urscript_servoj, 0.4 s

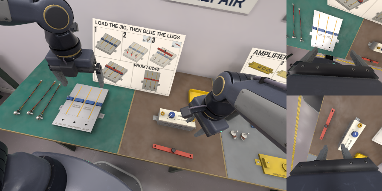R joints 1 18 3 108 -25 57 64, 418 -243 144, -1 -1 -100, 74 67 -1, 44. L joints -32 10 -15 110 -18 68 50, 368 159 217, 0 -1 -100, 41 -91 0, 110. Torso joints 536. Base. Camera 178 -111 575, 54 16 -83, 40 -91 8
servoj([0.0197, 0.3192, 0.0494, 1.8828, -0.4441, 1.0029, 1.1182]) # right
rq_move(153) # right
servoj([-0.5659, 0.1677, -0.2546, 1.9282, -0.3068, 1.1794, 0.8682]) # left
rq_move(0) # left
set_torso([0.536])
set_base([0.000, 0.000, 0.0000])

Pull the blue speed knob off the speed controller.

servoj([-0.1833, 0.5136, 0.0021, 1.7298, -0.4202, 1.0034, 1.6821]) # right
servoj([-0.4308, 0.0789, -0.3677, 1.9698, -0.3492, 1.1481, 0.8460]) # left
set_base([0.000, 0.000, 0.0001])
